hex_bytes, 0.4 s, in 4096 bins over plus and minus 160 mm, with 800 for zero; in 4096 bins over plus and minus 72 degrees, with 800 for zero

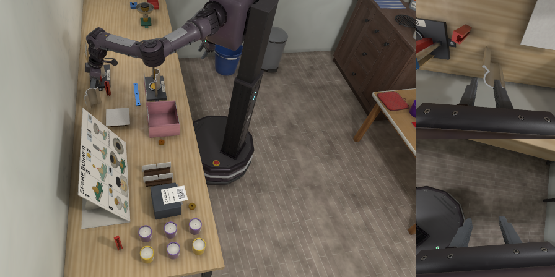R 70 1312 1796, -36 93 10, -36 -24 90, 50. L -483 1158 1276, -28 96 -3, 24 3 -97, 30. Base. Camera 2105, 7 77 64, 100 -9 0

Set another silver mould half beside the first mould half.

8058058058008008008A77C57E79717D198A7EEBA7800800800
